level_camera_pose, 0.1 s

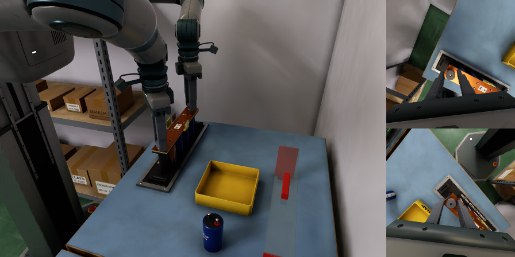R -108 437 655, 0 100 0, -33 0 95, 40. L -23 438 898, 0 100 0, 29 0 -96, 40. Base. Camera 557, -2 52 86, 100 3 0
R473609414500600500467500595040 L494609474500600500529500404040 B500500500

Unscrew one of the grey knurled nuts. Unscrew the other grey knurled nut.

R473609414500600500531500595040 L494609474500600500466500406040
